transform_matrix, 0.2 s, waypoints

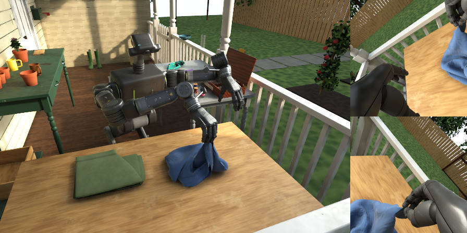R 654 21 209, 12 2 -99, 97 20 12, 0, tips 14 45 122, 21 56 126, 3 56 125, -12 50 122, -28 52 110. L 527 257 249, 0 0 -100, -100 0 0, 96, tips 15 12 123, 21 -106 124, 4 -106 125, -13 -107 122, -28 -104 102. Base. Camera 1219 -529 756, -72 49 -50, 56 83 0
right matrix: -0.203 0.972 0.121 0.654 0.979 0.202 0.021 0.021 -0.004 0.122 -0.992 0.209; gripper: 0.000; thumb: 0.014 0.045 0.122; index: 0.021 0.056 0.126; middle: 0.003 0.056 0.125; ring: -0.012 0.050 0.122; little: -0.028 0.052 0.110
left matrix: 0.000 -1.000 -0.003 0.527 -1.000 0.000 -0.001 0.257 0.001 0.003 -1.000 0.249; gripper: 0.096; thumb: 0.015 0.012 0.123; index: 0.021 -0.106 0.124; middle: 0.004 -0.106 0.125; ring: -0.013 -0.107 0.122; little: -0.028 -0.104 0.102
base: 0.000 0.000 0.000

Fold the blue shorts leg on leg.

right matrix: -0.203 0.967 0.156 0.647 0.979 0.201 0.027 0.016 -0.005 0.158 -0.987 0.235; thumb: 0.020 0.076 0.103; index: 0.020 0.034 0.115; middle: 0.004 0.045 0.120; little: -0.027 0.052 0.110
left matrix: 0.000 -1.000 -0.003 0.527 -1.000 0.000 -0.001 0.258 0.001 0.003 -1.000 0.249
